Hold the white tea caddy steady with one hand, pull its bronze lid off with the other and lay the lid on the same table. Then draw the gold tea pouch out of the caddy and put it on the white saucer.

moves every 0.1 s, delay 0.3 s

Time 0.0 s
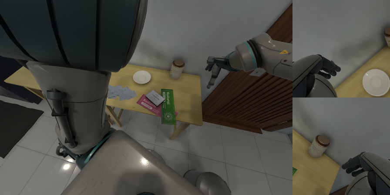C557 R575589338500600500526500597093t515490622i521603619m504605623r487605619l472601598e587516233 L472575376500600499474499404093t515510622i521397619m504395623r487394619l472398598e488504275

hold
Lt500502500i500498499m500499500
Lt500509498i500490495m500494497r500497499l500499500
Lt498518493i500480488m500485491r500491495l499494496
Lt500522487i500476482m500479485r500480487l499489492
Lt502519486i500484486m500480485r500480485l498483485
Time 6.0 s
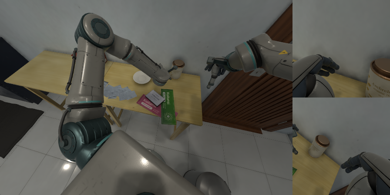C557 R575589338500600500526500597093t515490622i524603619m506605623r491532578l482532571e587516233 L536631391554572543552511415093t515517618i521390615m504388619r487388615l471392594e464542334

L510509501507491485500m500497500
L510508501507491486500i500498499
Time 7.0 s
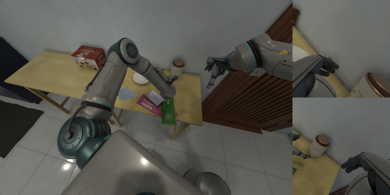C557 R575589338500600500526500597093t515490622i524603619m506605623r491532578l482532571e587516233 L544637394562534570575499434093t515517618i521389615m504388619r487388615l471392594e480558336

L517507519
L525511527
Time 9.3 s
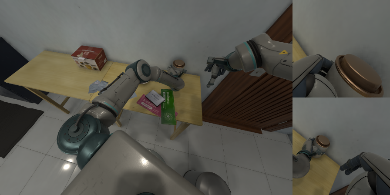C557 R575589338500600500526500597087t515497622i524598621m506599623r491532578l482532571e587516233 L562644414562534570575500434093t515507622i521395618m504401623r488402619l472402600e493577332

Lt501463499i499519504m500510500r500504501
Lt503440489i499531504m500517499
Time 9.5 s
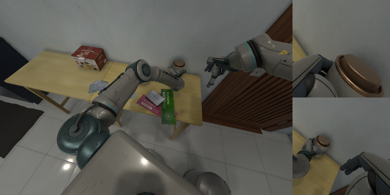C557 R575589338500600500526500597087t515497622i524598621m506599623r491532578l482532571e587516233 L562644414562534570575500434092t515506622i521395618m504404623r488404619l472402600e493577332

L500498499t505434484i499532503m500520499r500509501
L499487494t505434482i500531502m500521498r500511501l500501501
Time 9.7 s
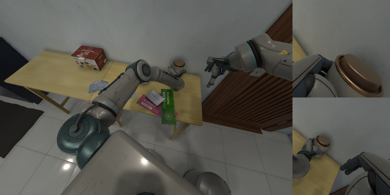C557 R575589338500600500526500597087t515497622i524598621m506599623r491532578l482532571e587516233 L562644414562534570575500434088t515504622i521399620m504404623r488404619l472405601e493577332

L498477486500502500500
L502479470500508500500r501511501
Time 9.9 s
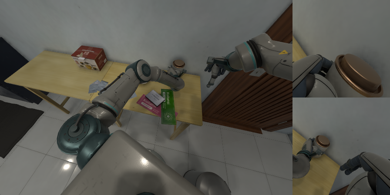C557 R575589338500600500526500597087t515497622i524598621m506599623r491532578l482532571e587516233 L562643414562535570575500434085t515503623i521401620m504404623r487404619l472405601e493577332

L506488456500514500500t504434481e482474506
L509495450500518500500e484478504
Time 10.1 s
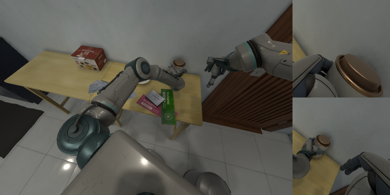C557 R575589338500600500526500597087t515497622i524598621m506599623r491532578l482532571e587516233 L562639411563535569574500433085t516503623i521401620m504405623r487404619l472406602e491571333

R500501502 L511498449500520500500e490483502
R499508508500497499500 L512500449500520500500e492487501
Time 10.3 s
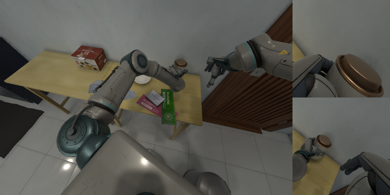C557 R575589338500600500526500597087t515497622i524598621m506599623r491532578l482532571e587516233 L563636402570535563567500426085t516503623i521401620m504405623r487405619l472406602e487565335

R498517516500493497500 L512501449500519500500
R498527525500490496500 L512501449500520499500
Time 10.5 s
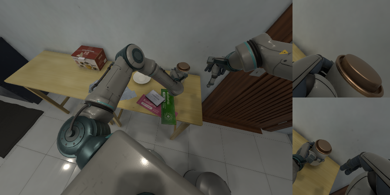C557 R575589339500600500526500597087t515497622i524598621m506599623r491532578l482532571e587516233 L566635390578535552555500417085t516503623i521401620m504405623r487405619l472406602e485561335

R498532531499488495500 L512502452500519500500
R497533532499487495500 L509511463500514500500
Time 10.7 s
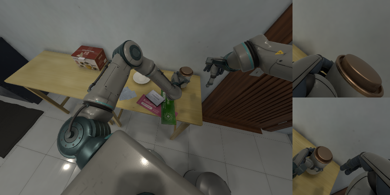C557 R575592342502600500521500598087t515497622i524598621m506599623r491532578l482532571e587518237 L569635378585535540543500410085t516503623i521401620m504405623r487405619l472406602e483558335

R496531531500487496500 L506519476500509500500
R498526524501490497500 L503521489500505500500
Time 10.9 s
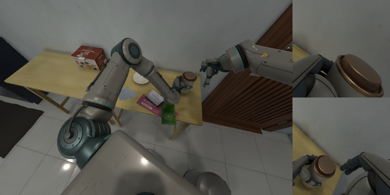C557 R574599348506600499513500599087t515497622i524598621m506599623r491532578l482532571e588523244 L572636367590534528530500405085t516503623i521401620m504405623r487405619l472406602e483557335

R499518517501493497500 L501516498
R499509509 L499509500
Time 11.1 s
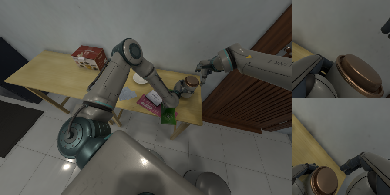C557 R574606355509600499503501600087t515497622i524598621m506599623r491532578l482532571e588529251 L573640361591534522523500403085t516503623i521402620m504405623r487405619l472406602e485559335

L499503499t502434481i500530503m501521499r500511501
R500500500500500500500
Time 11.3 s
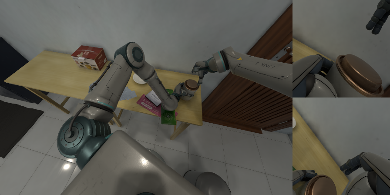C557 R573610359511599500497500600087t515497622i524598621m506599623r491532578l482532571e587533254 L574643361592534520522500402085t516503623i521401620m504405623r488405619l472406602e486562335

hold
hold
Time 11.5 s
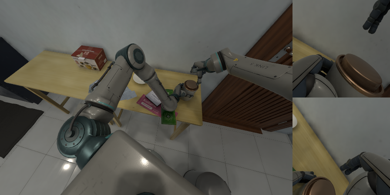C557 R573611360512599500496500600087t515497622i524598621m506599623r491532578l482532571e587534256 L574644361592534520521500402085t517503623i521401620m504405623r488405619l472406602e486562335

R502513500
R503524500e499507506
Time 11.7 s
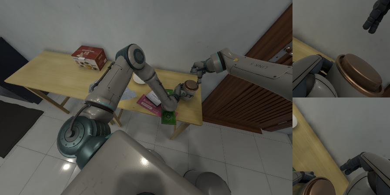C557 R573611360512599500496500600087t515497622i524598621m506599623r491532578l482532571e587534256 L574644361592534520522500402086t517503623i521400620m505405623r488405619l472406602e486562335

R502529501e498508507 L500503500
R502526501e499509507
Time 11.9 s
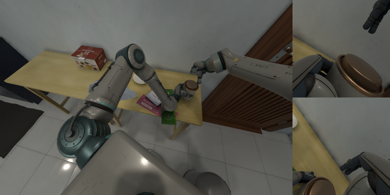C557 R574613360512599500496500600087t515497622i524598621m506599623r491532578l482532571e588535256 L574643361592534520522500402086t516503623i521400620m505405623r488405619l472406602e486562335

R501524500e499509506
R501519500e499507505
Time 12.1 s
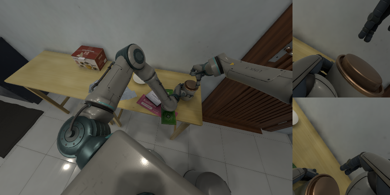C557 R574619360512599500496500600087t515497622i524598621m506599623r491532578l482532571e587537258 L574643361592534520522500402086t516503623i521400620m505405623r488405619l472406602e486562335

R500511500e499504504
hold
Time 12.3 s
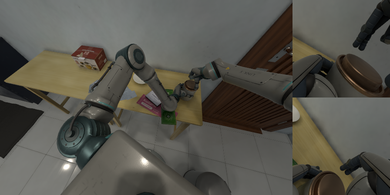C557 R574624360511599500496500600087t515497622i524598621m506599623r491532578l482532571e587539259 L574643361592534520522500402086t517503623i522400620m505405623r488405619l472406602e486562335

Lt500434481i499531503r501511501
R501500501
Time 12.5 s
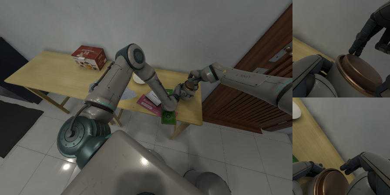C557 R574627360511599500496500600087t515497622i524598621m506599623r491532578l482532571e587540260 L574643361592534520522500402086t516503623i522400620m505405623r488405619l472406602e486562335

Rt500505500i500495501m500495500
hold
Rm500495500
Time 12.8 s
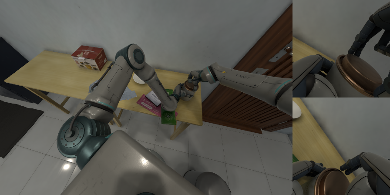C557 R574627360511599500496500600087t515497622i524598621m506599623r491532578l482532571e587540260 L574643361592534520522500402086t516503623i521400620m505405623r488405619l472406602e486562335

Rt500504500i500494501m500495500
Rt500504500i500489501m500495500
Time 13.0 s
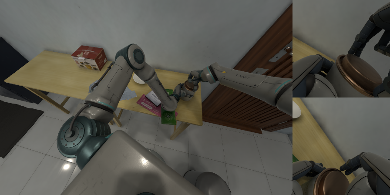C557 R574627360511599500496500600080t515500622i524594622m506595623r491532578l482532571e587540260 L574643361592534520522500402086t516503623i521400620m505405623r488405619l472406602e486562335

Rt500504500m500495500
Rt500504500i500497500m500495500
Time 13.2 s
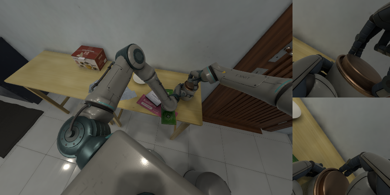C557 R574627360511599500496500600076t515501622i524592622m506593623r491532578l482532571e587540260 L574643361592534520522500402086t516503623i521400620m505405623r488405619l472406602e486562335

Rt500499500m500495500
Rm500499500
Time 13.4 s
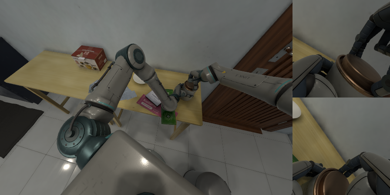C557 R574627360511599500496500600070t515503622i524587623m506589623r491532578l482532571e587540260 L574643361592534520522500402086t516503623i521400620m505405623r488405619l472406602e486562335

Rt501524498i499484500m500489498r500499498l501500498
Rt503547489i498472498m500476495r500499496l502499496
Rt506563476i497462494m499467490r500499496
Ri497464494r500499496l502499496 Lt500434482i499529503r500512501
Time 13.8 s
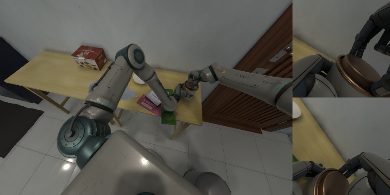C557 R574627360511599500496500600069t515503622i524587623m506587623r491531578l482532570e587540260 L574643361592534520522500402086t516503623i521400620m505405623r488405619l472406602e486562335

Rt507561474i496461492m500465489r500499496l502499496
Rr500499496l501499496
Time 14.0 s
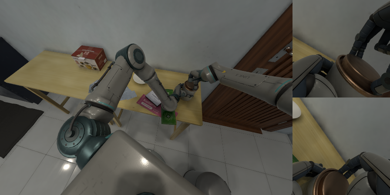C557 R574626360512599500496501600064t514506622i524586623m506586623r491531576l483531567e587540260 L574643361592534520522500402086t516503623i522400620m505405623r488405619l472406602e486562335

Rr500499496l501499496
Rr500499496l501500497
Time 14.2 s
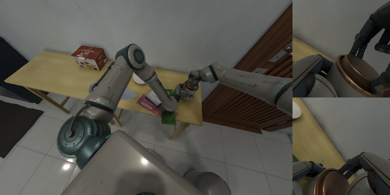C557 R574626360512599500496501600064t514507623i524586623m505586623r492530574l483531565e587540260 L574643361592534520521500402086t516503623i521400620m505405623r488405619l472406602e486562335

Rt508561472r500499496l501500497
R501501500r500499496
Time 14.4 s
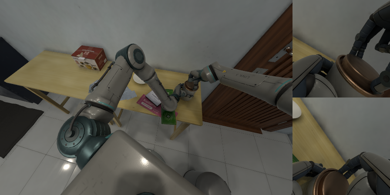C557 R574626360512599499496501600064t514507623i524585623m506585623r492529572l483530562e587540260 L574643361592534520522500402086t516503623i521400620m505405623r488405619l472406602e486562335

R501498500
R500496501r500500496l500501499
R500493501
